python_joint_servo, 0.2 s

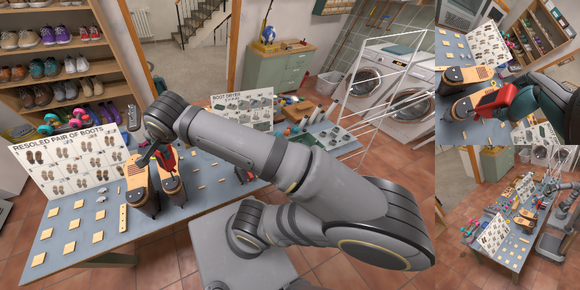R joints -41 -30 -1 117 -13 56 16, 317 184 399, 3 -3 -100, 90 44 1, 37, tips 14 12 105, 17 61 105, 2 64 106. Torso joints 573. Base. Head -22 50. Camera 11 130 741, 60 -24 -77, -37 -93 0
arm.servo_j([-0.714, -0.521, -0.021, 2.049, -0.221, 0.985, 0.282])
arm.gripper.move(0.037)
arm.move_thumb(0.014, 0.012, 0.105)
arm.move_index(0.017, 0.061, 0.105)
arm.move_middle(0.002, 0.064, 0.106)
torso.move(0.573)
base.move(0.000, 0.000, 0.000)
head.move(-0.382, 0.872)

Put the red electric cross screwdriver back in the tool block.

arm.servo_j([-0.778, -0.520, -0.100, 2.007, -0.163, 1.001, 0.117])
arm.gripper.move(0.022)
arm.move_thumb(0.025, 0.044, 0.095)
arm.move_index(0.017, 0.049, 0.102)
arm.move_middle(0.002, 0.054, 0.103)
head.move(-0.382, 0.871)
